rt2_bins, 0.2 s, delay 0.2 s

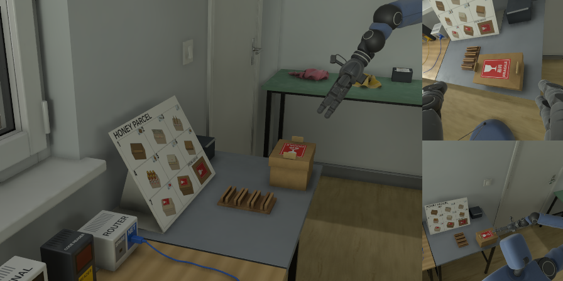R 621 -269 245, 40 49 -77, 21 -87 -45, 152, tips 0 -92 177, 15 91 178, -15 91 178. Base. Camera 349 1289 661, 38 -86 -33, -91 -41 2

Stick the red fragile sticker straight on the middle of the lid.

1 128 128 128 128 128 128 0 128 128 128 128 128 128 128 128 128 128 128 128
